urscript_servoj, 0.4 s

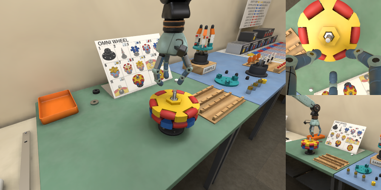R joints 23 13 100 5 58 -46, 420 -180 180, 0 0 -100, 94 34 0, 57, tips 0 -36 146, 31 18 146, -32 18 147. Torso joints 211. Base. Camera 175 185 376, 62 -60 -51, -71 -71 -2
servoj([0.4068, 0.2348, 1.7387, 0.0852, 1.0083, -0.7948])
rq_move(153)
set_thumb([0.000, -0.036, 0.146])
set_index([0.031, 0.018, 0.146])
set_middle([-0.032, 0.018, 0.147])
set_torso([0.211])
set_base([0.000, 0.000, 0.0000])

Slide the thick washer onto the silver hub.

servoj([0.4060, 0.2312, 1.7425, 0.0846, 1.0084, -0.7937])
set_thumb([0.000, -0.035, 0.146])
set_index([0.031, 0.019, 0.146])
set_base([0.093, -0.042, 0.0027])
